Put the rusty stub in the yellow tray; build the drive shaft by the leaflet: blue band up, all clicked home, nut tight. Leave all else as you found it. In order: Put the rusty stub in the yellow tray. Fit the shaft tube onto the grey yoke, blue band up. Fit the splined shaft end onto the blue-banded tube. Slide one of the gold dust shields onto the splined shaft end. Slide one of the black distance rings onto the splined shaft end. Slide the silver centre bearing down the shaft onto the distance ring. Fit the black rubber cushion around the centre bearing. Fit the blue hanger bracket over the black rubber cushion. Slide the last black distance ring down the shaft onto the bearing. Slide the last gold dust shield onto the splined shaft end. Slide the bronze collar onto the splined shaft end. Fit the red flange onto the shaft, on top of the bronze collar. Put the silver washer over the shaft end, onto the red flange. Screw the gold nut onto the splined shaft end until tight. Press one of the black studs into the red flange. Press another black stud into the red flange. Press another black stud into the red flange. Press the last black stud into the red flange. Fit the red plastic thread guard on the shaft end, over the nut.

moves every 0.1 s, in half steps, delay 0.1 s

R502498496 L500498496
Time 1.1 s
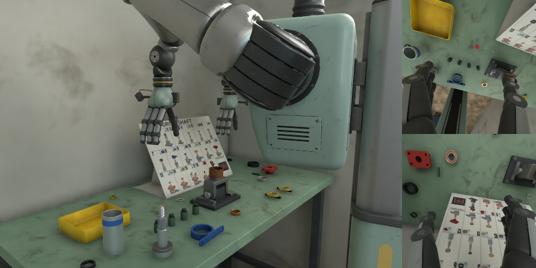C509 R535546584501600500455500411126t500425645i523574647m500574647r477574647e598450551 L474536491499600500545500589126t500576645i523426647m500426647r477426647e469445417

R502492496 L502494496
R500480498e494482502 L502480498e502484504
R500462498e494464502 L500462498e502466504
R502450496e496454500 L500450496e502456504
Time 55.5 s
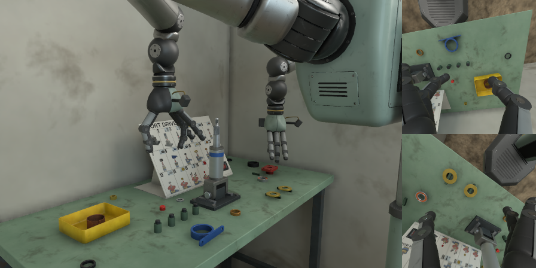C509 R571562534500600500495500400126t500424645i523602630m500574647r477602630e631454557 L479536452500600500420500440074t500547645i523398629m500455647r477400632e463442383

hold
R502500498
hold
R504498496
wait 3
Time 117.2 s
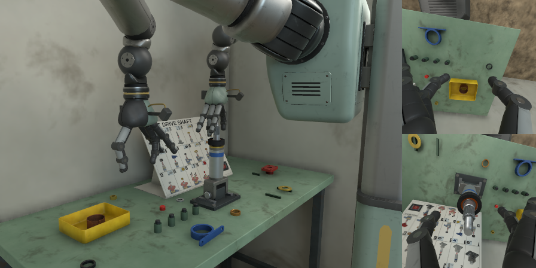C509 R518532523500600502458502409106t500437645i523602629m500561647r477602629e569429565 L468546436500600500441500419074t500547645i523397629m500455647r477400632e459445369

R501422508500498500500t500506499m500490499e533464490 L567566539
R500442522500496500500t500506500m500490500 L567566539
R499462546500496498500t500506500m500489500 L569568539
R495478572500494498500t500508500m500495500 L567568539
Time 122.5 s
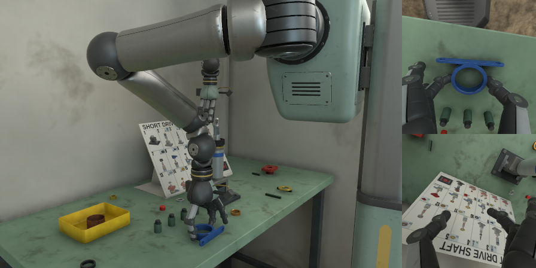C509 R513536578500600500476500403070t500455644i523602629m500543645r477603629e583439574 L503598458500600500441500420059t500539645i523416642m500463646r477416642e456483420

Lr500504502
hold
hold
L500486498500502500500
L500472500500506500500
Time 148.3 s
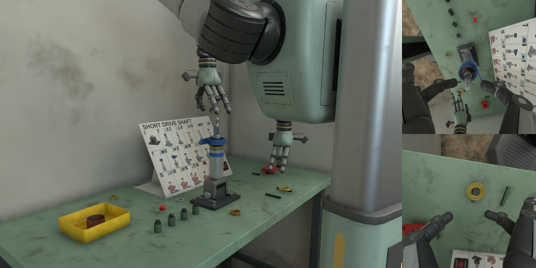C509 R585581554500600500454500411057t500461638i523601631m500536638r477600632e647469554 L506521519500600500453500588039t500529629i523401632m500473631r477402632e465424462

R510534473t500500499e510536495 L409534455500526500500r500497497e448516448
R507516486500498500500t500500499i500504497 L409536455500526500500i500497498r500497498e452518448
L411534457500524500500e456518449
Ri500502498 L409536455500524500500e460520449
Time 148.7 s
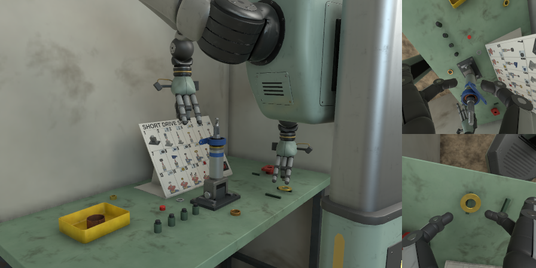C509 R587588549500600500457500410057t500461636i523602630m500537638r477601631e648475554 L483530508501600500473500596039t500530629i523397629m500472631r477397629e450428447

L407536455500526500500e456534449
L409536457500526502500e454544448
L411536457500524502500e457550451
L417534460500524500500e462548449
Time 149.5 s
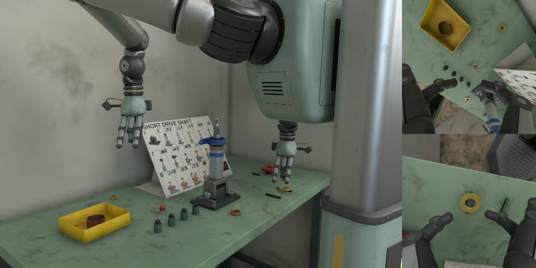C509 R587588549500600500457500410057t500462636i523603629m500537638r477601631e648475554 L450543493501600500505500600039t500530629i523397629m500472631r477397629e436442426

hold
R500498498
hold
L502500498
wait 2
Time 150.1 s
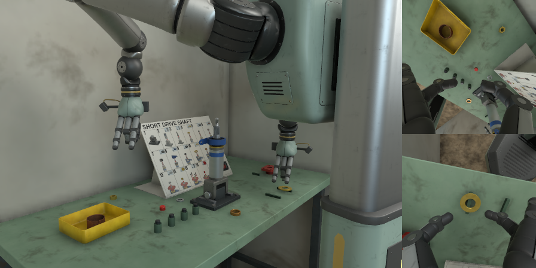C509 R587588549500600500457500410057t500462636i523603629m500537638r477601631e648475554 L449544493500600500505500600039t500530629i523397629m500472631r477397629e436442426

L504498500
hold
hold
hold
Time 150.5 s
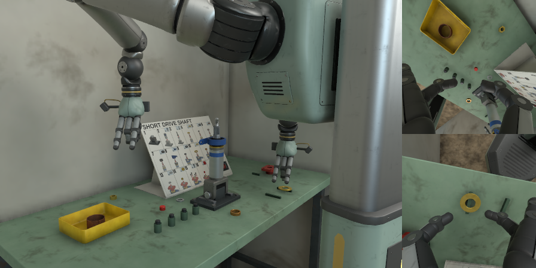C509 R587588549500600500457500410057t500462636i523603629m500537638r477601631e648475554 L449544494500600500505500600039t500530629i523397629m500472631r477397629e436442426

R500514496
R500528494
R501542492
R501546492
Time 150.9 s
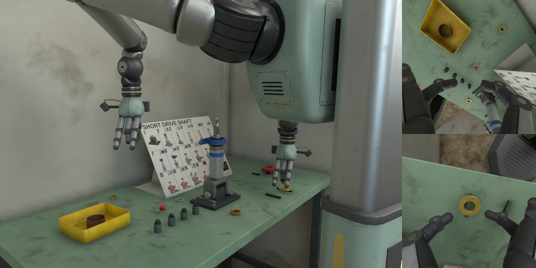C509 R587594548501600500457500410057t500462636i523603629m500537638r477601631e646478555 L449544493500600500505500600039t500530629i523397629m500472631r477397629e436442426

R500538494
R500526498
R500512498
hold
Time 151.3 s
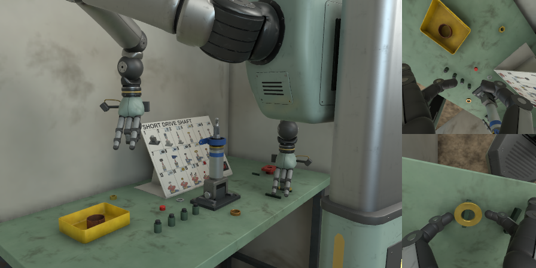C509 R587600548501600500457500410057t500462636i523603629m500537638r477601631e644481555 L449544494500600500505500600039t500530629i523397629m500472631r477397629e436442426

R500498498
Rt500502498m500499498r500502498
Rt500505493m500496493
Rm500496493
Rm500496495r500502498
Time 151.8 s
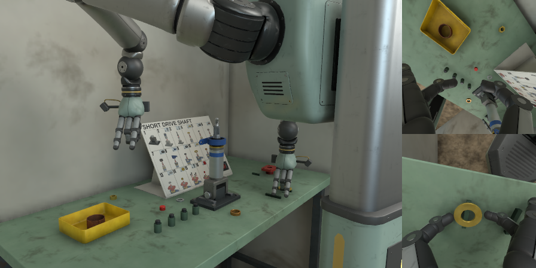C509 R587600548500600500457500410051t500465632i523603629m500534634r477601631e644481555 L449544494500600500505500600039t500530629i523397629m500472631r477397629e436442426

Rm500496498
hold
Rt500501501
Rt500503501m500499500
Rt500501502i500499501m500497499r500502498
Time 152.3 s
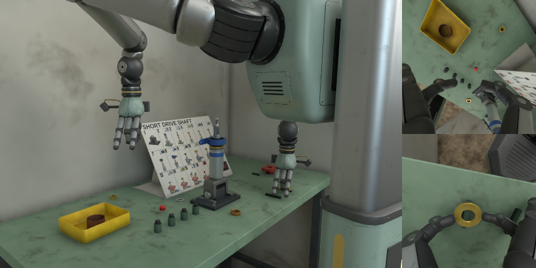C509 R587600548500600500457500410045t500467628i523603629m500529630r477600631e644481555 L449544494500600500505500600039t500530629i523397629m500472631r477397629e436442426

Rt500502501i500494505m500493498r500499501
Rt500501500i500501500m500500501r500504497
Rt500499500i500501499m500500501r500503497
Rt500502499i500501499m500497499r500502498
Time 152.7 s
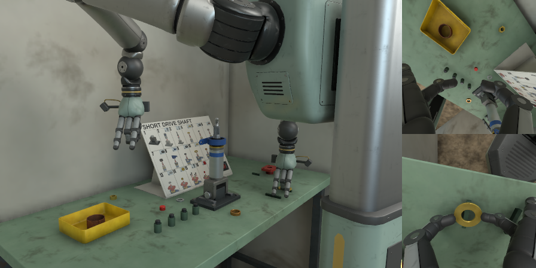C509 R587600548500600500457500410043t500467630i523600632m500528630r477599632e644481555 L449544493500600500505500600039t500530629i523397629m500472631r477397629e436442426

Ri500495504m500495498r500498502
Ri500494505r500497503
Rt500503499i500494505m500494498r500496503
R500486498i500494505m500493498r500495504
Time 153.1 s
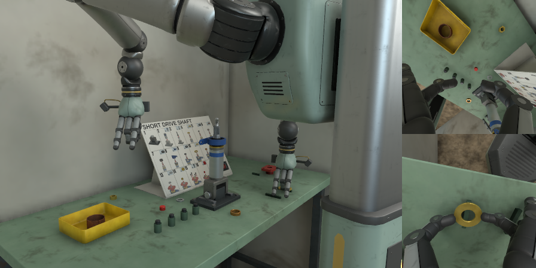C509 R587600548500600500457500410043t500467630i523598633m500528630r477598633e644481555 L449544494500600500505500600039t500530629i523397629m500472631r477397629e436442426

R498470498t500504499i500493505r500495504
R484446493500498502500t500504498i500493504r500496503
R469426486i500493504r500497502
R451414480500496500500i500493504r500497502e465462513
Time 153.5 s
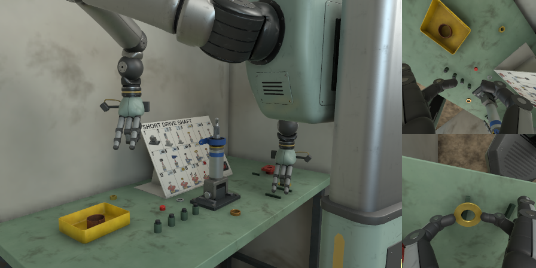C509 R584592547499600500458500409042t500467630i523589639m500528630r477592638e645477555 L449544494500600500505500600039t500530629i523397629m500472631r477397629e436442426

R441414478i500493504e449458518
R438414475500496498500i500493504r500498501e441456518 Le500502502
R438414473i500494503r500498501e439458514 L500500498
R434412473500496500500e439454512
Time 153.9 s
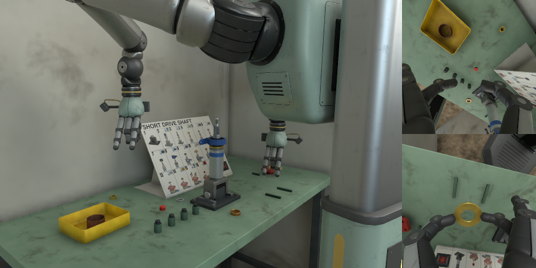C509 R574576543500600500460500408042t500467629i523583643m500528630r477589640e637470558 L449544494500600500505500600039t500530629i523397629m500472631r477397629e436442426

R436414473i500497501r500497502e429440505
R436416473500496500500e426420499
R436414473e430414491
R436414475498496500500e439424485
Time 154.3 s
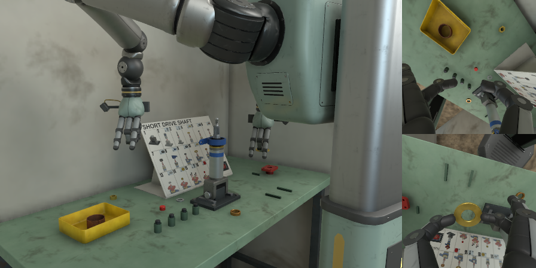C509 R559557538500600501462501407042t500467629i523578645m500528630r477586642e623456559 L449544493500600500505500600039t500530629i523397629m500472631r477397629e436442426

R436414473498496500500e439424478
R438416473500496500500e442422472
R438416473500496500500e448434470
R436416473e450448470
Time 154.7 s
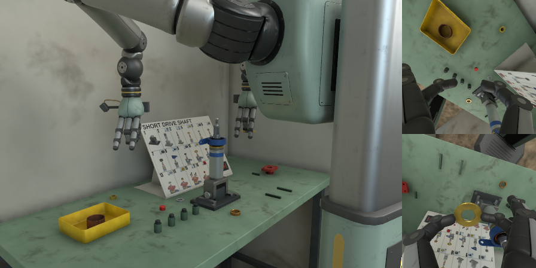C509 R545539533500600501465501406042t500467629i523578645m500528630r477585642e610439554 L449544493500600500505500600039t500530629i523397629m500472631r477397629e436442426

R434420473498496500500e447444462
R430428473e441440456
R428442471500496502500e439456459
R432470471e436482469
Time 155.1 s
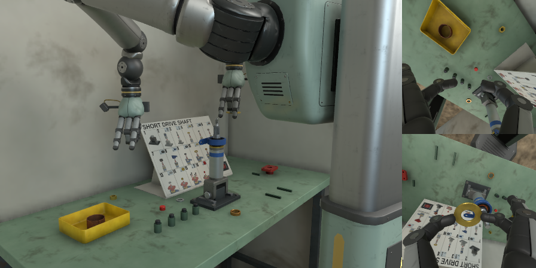C509 R530522528500600500467500405042t500467629i523578645m500528630r477585642e598426546 L449544493500600500505500600039t500530629i523397629m500472631r477397629e436442426

R442500476500498500500
R463518485500498500500
R484524493
R500516498
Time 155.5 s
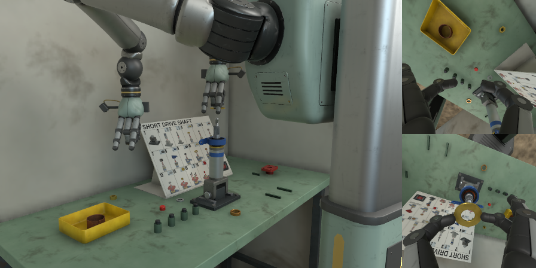C509 R517521523501600500469500405042t500467629i523578645m500528630r477585642e585425541 L449544493500600500505500600039t500530629i523397629m500472631r477397629e436442426

hold
hold
R502498498
R502502498
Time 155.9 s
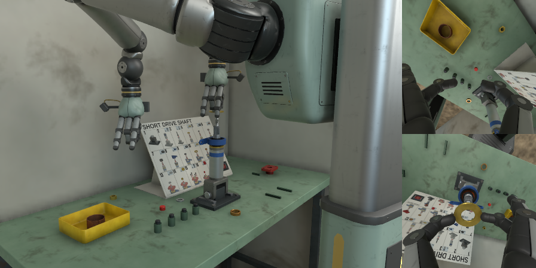C509 R517522523500600500469500405042t500467629i523578645m500528630r477585642e585425541 L449544493500600500505500600039t500530629i523397629m500472631r477397629e436442426

R504518498
R506536498
R506558498
R504570500
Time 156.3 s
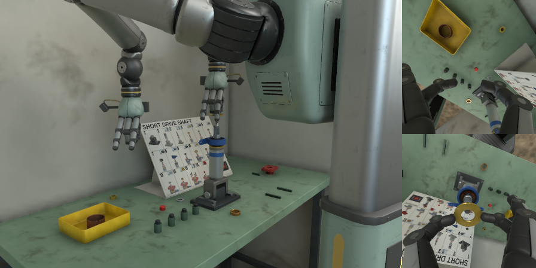C509 R517526522500600500469500405042t500467629i523578645m500528630r477585642e584428542 L449544493500600500505500600039t500530629i523397629m500472631r477397629e436442426

R504564500
R502546500e489524507
R502522498500500502500
hold
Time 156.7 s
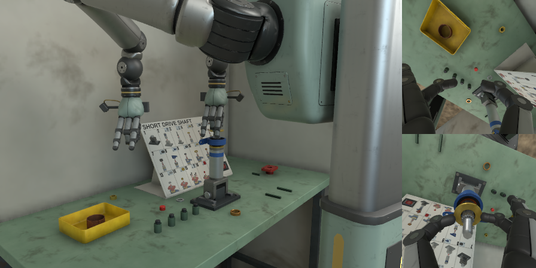C509 R517540522500600500469500405042t500467629i523578645m500528630r477585642e581435545 L449544493500600500505500600039t500530629i523397629m500472631r477397629e436442426

R504498498
hold
hold
hold
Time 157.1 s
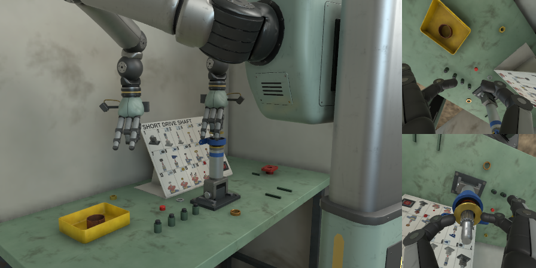C509 R517540522500600500469500405042t500467629i523578645m500528630r477585642e581436545 L449544493500600500505500600039t500530629i523397629m500472631r477397629e436442426

R504498500
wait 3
R504502498
R504508498
hold
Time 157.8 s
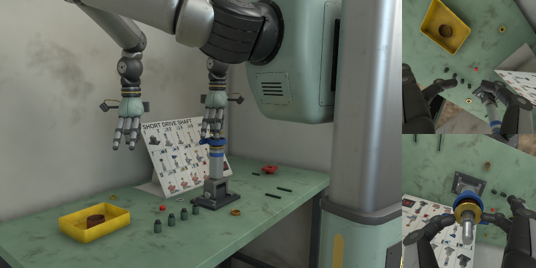C509 R517541522500600500469500405042t500467629i523578645m500528630r477585642e581436545 L449544493500600500505500600039t500530629i523397629m500472631r477397629e436442426

R504502500
R502500500
hold
R502500498
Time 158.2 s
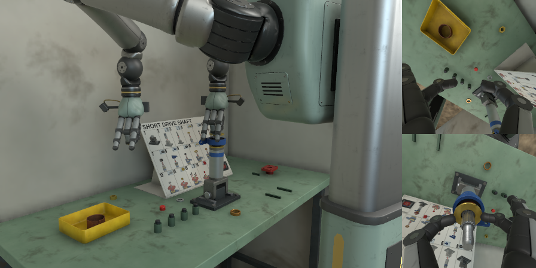C509 R517542522500600500469500405042t500467629i523578645m500528630r477585642e581437545 L449544493500600500505500600039t500530629i523397629m500472631r477397629e436442426

R504500498
R504500498
R502500500
R502500500
R504500498
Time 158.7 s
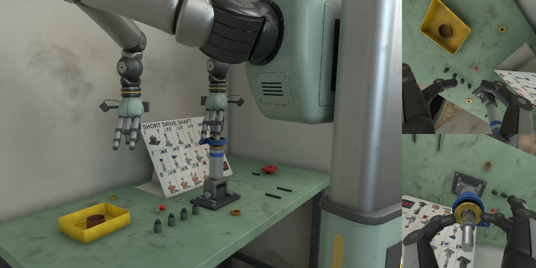C509 R517542522500600500469500405042t500467629i523578645m500528630r477585642e581437545 L449544493500600500505500600039t500530629i523397629m500472631r477397629e436442426

R504500498
hold
R502504500
R502508500
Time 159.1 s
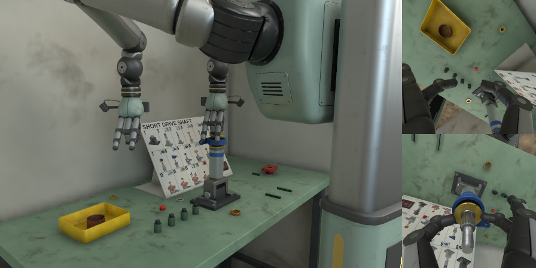C509 R517543522500600500469500405042t500467629i523578645m500528630r477585642e581437546 L449544493500600500505500600039t500530629i523397629m500472631r477397629e436442426

R502506498
hold
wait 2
Rt500502499m500496499
Rt500501500m500499500
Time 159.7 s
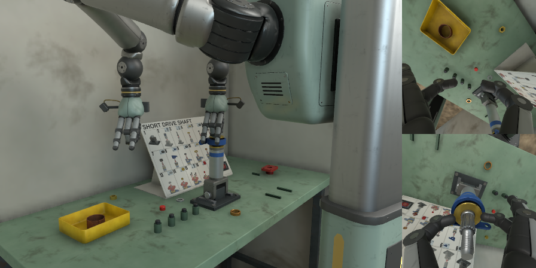C509 R517544522500600500469500405042t500467629i523578645m500528630r477585642e580438546 L449544493500600500505500600039t500530629i523397629m500472631r477397629e436442426

Rt500499501m500501500
Rt500499502
Rt500498503m500502500
Rt500498503i500512494m500506503r500508494
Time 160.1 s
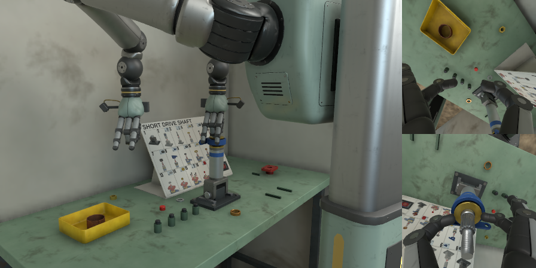C509 R517544522500600500469500405044t500466631i523578645m500528631r477585642e580438546 L449544493500600500505500600039t500530629i523397629m500472631r477397629e436442426

Rt500498501i500514492r500509494
Ri500514492r500510493
Ri500513491r500511492
Ri500510493r500509493
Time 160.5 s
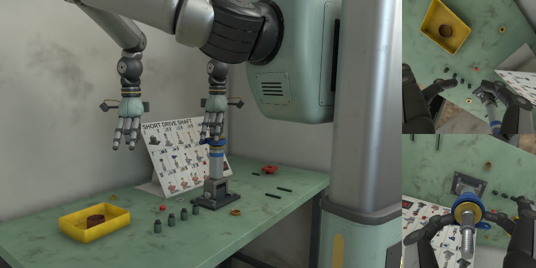C509 R517544522500600500469500405051t500464632i523593636m500534633r477595635e580438546 L449544493500600500505500600039t500530629i523397629m500472631r477397629e436442426

R504492500t500498502i500509493m500503503r500507494
R504476500
R502452498t500498502
R504428498r500503498
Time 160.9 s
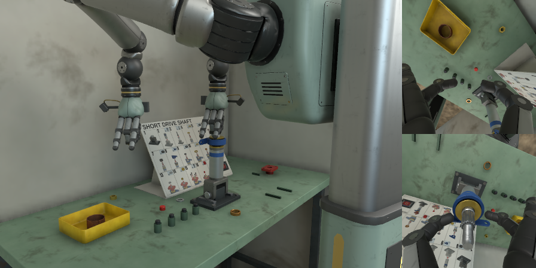C509 R517540522500600500469500405056t500463634i523601630m500536636r477600631e581437545 L449544493500600500505500600039t500530629i523397629m500472631r477397629e436442426

R504414498t500505495i500501499m500496495r500502498e521450484
R504410498t500506494m500495494r500502498e520448479
R509424487498498498500m500495495e517460481
R518448469m500496498
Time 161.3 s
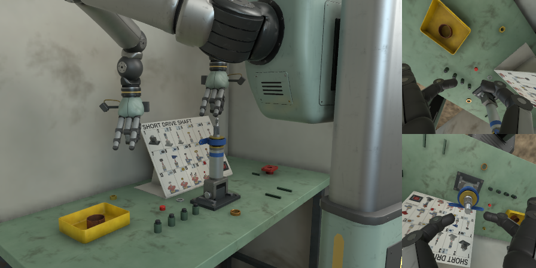C509 R518521521500600500470500405046t500467630i523602629m500532631r477602629e587425541 L449544493500600500505500600039t500530629i523397629m500472631r477397629e436442426

R525480456500498500500
R530514450500496500500
R530546450500496500500t500497503
R526574452500496500500t500501501
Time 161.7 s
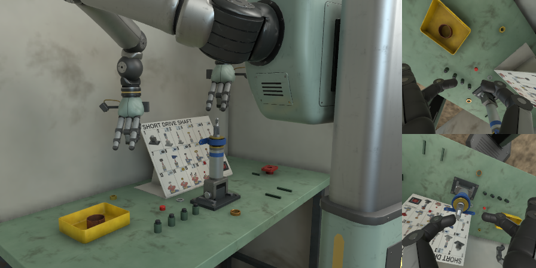C509 R523521512500600500472500404043t500468628i523602629m500530631r477602629e588424541 L449544493500600500505500600039t500530629i523397629m500472631r477397629e436442426

R523590458500496500500e463544511
R523596462500496500500e459548509
R523596466500496500500e459556509
R521596465500494500500e455564507
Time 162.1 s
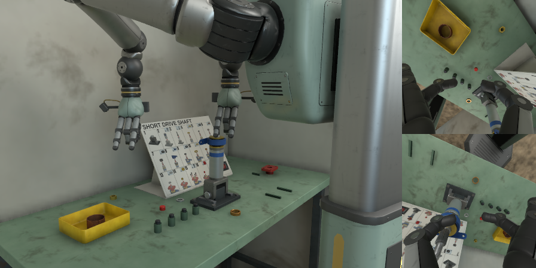C509 R527541503500600500475500403043t500469629i523602629m500529631r477602629e580433543 L449544493500600500505500600039t500530629i523397629m500472631r477397629e436442426

R518596467500494502500e458566505
R518598471500496502500e460570503
R516600475500496500500e460576499
R514602479500494500500e464580497
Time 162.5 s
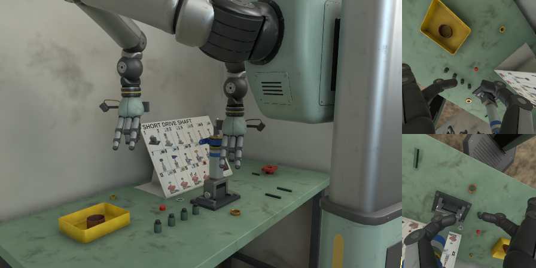C509 R531562497500600500478500402043t500469629i523602629m500529631r477602629e571447544 L449544493500600500505500600039t500530629i523397629m500472631r477397629e436442426

R509598483500494502500e470578494
R507592488500496502500e478574494
R506574494e482558493
R506548498500498502500e492540497
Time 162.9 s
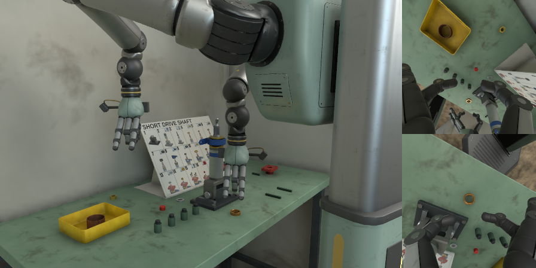C509 R532584494501600500482500402043t500469629i523602629m500529631r477602629e563464543 L449544493500600500505500600039t500530629i523397629m500472631r477397629e436443426

R504526498e498522500
hold
R502500500
R502498500500500500500
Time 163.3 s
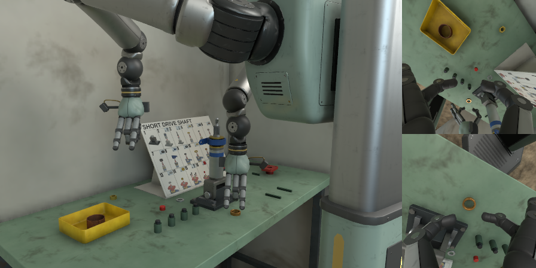C509 R533589493500600500483500402043t500469629i523602629m500529631r477602629e562469542 L449544493500600500505500600039t500530629i523397629m500472631r477397629e436442426

hold
R502506498
R500522498
R500538498
R502548498
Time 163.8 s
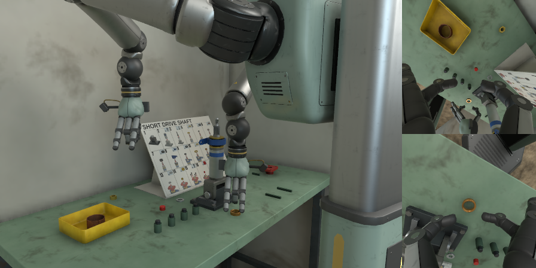C509 R532592493500600500483500402043t500469629i523602629m500529631r477602629e562471542 L449544493500600500505500600039t500530629i523397629m500472631r477397629e436442426

R504546498
R502534498
R502520498e504524500
Re506516502
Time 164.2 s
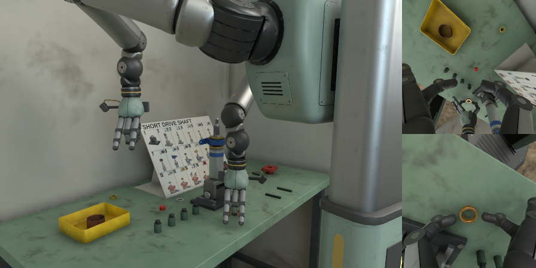C509 R532601493500600500483500401043t500469629i523602629m500529631r477602629e561479541 L449544493500600500505500600039t500530629i523397629m500472631r477397629e436442426

R502500500
hold
Rt500504500m500496500
Rt500506500m500495500
Rm500495500
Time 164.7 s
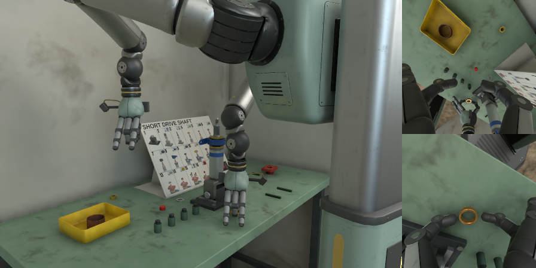C509 R532602493500600500483500402040t500470629i523602629m500528631r477602629e562481541 L449544493500600500505500600039t500530629i523397629m500472631r477397629e436442426

Rt500504500m500495500
Rt500503500m500495500
Rm500495500
Rt500500499m500495500
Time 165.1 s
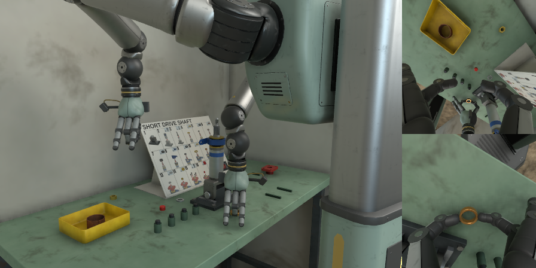C509 R532602493500600500483500402029t500475629i523602629m500522631r477602629e562481541 L449544493500600500505500600039t500530629i523397629m500472631r477397629e436442426

Ri500499501m500497499r500499500
Rt500501498i500496504m500495497r500496504
Rt500502499i500494505m500496497r500494505
Rt500504499i500494505m500495498r500494505
Ri500495504r500495504
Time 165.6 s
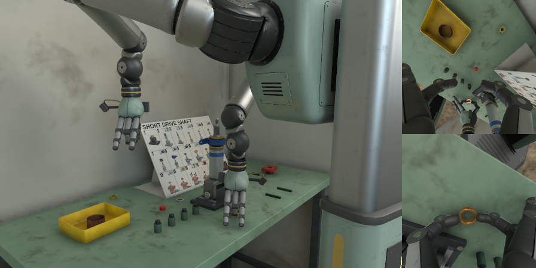C509 R532601493500600500483500402028t500474628i523600632m500520630r477600631e562481541 L449544493500600500505500600039t500530629i523397629m500472631r477397629e436442426

Ri500495504
Ri500495504
Ri500497502
R502494500
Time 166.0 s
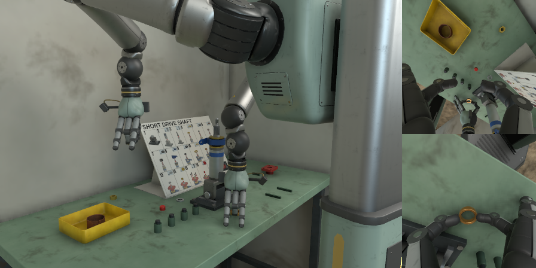C509 R532601493500600500483500402027t500475628i523593637m500520630r477593637e562481541 L449544493500600500505500600039t500530629i523397629m500472631r477397629e436442426

R502482500
R502460500t500504499i500498501m500494498r500502499
R502434500t500505499i500496502m500493498r500501499
R502414500t500505498i500495503m500492497r500499500
